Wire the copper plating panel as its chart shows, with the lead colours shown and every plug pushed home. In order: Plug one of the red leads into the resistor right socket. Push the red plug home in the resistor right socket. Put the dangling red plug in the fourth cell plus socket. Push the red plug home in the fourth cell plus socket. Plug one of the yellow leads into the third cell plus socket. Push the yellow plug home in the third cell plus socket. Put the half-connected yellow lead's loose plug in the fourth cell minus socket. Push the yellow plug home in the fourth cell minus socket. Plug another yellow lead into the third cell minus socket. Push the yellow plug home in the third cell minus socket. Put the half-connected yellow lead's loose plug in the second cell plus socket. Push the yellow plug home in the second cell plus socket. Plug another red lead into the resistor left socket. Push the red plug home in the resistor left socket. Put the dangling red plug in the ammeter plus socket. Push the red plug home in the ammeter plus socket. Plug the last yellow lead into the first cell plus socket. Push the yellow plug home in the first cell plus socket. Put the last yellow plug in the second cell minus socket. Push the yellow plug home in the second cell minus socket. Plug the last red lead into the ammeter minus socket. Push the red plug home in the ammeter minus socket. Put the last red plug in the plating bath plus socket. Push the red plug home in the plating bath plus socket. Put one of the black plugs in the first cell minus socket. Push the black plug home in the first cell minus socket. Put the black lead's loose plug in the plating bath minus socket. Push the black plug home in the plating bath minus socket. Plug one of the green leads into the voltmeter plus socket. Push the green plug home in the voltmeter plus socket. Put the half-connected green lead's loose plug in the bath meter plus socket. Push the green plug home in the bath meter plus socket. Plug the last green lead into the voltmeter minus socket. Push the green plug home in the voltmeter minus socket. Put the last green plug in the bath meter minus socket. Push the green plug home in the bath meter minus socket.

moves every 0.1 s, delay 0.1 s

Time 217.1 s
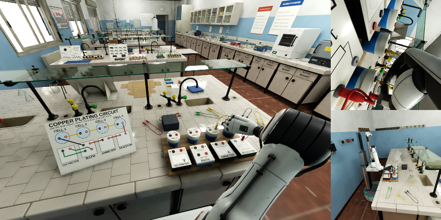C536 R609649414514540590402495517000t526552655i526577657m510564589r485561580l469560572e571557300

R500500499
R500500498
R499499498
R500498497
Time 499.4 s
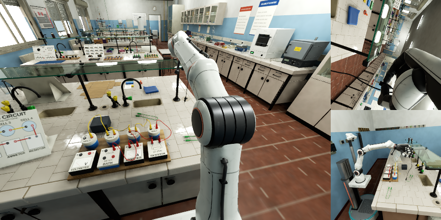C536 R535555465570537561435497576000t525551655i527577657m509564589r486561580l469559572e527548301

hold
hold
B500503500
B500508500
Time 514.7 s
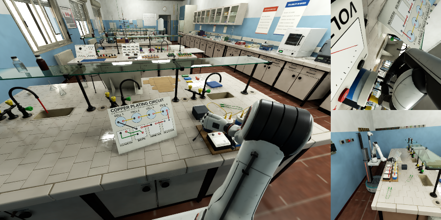C536 R575650425514531594401498516000t524551655i527576657m509564589r486561580l469559573e556552302

R499500499
R499501499
R499503499
R499505499
R500506499
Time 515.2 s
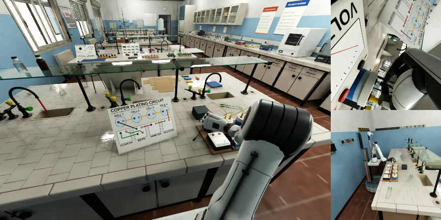C536 R575650425514531594401498516000t524551655i527576657m509564589r486561580l469559573e557552303

R500506500
hold
R499504499
hold
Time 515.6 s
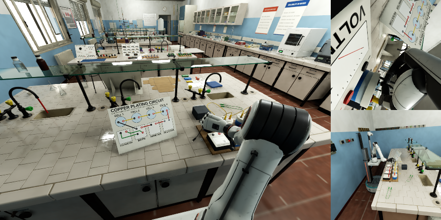C536 R575652425514531594401498516000t523551654i527576657m509564589r486561580l469559573e557553303

hold
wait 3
Rt502508497i501492496
R499501500t501503499i500497499
R499500500t500499500i500501500
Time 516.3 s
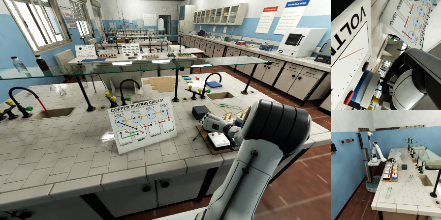C536 R575652425514531594401498516000t522552655i526577657m509564589r486561580l469559573e557553303

R500498500
R500490499t500498500i500502500
R501482499t500497500i500503500
R501478499t500496500i500504500
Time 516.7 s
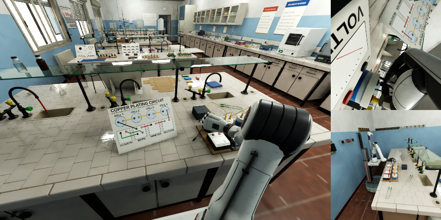C536 R575649425514531594401498516000t522550655i526578657m509564589r486561580l469559573e556551301

R501480499t501498500i499505500m500499504r500499502l500499502
R500487499t501501500m500498509r500497508l500499504
Rt501502500m500497511r500498505l500498504
Rt501502500m500500505r500496506l501498508
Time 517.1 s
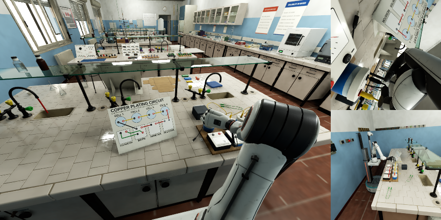C536 R575643425514532594401498516004t523548655i525584657m509562596r486559585l469558576e554550298

Rt501501500i500500499m500500503r500497505
Rt501503500i501496499m499501506r500499507l501499506
Rt501505500i501494500
Rm500501504
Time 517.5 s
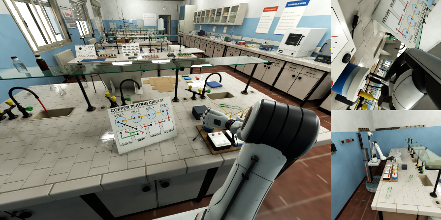C536 R575643425514531594401498516000t524552655i526581657m509561604r486557593l470556584e554550298

Rt500504500i500495500
Rt499503500i500494500
Rt499503500
Rt500504500
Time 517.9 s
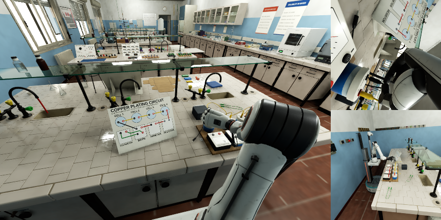C536 R575643425514531594401498516000t524555655i526575657m509562605r486557593l470556584e554550298

Rt501500500i501498499
Rt501503498i501495497m500500499r500500499l500500499
R500501499t501506496i501492495m500499495r500500496l501500496
R500503499t501509495i501490494l501501496
R500505499i502491495m500500495r500500496l501501496
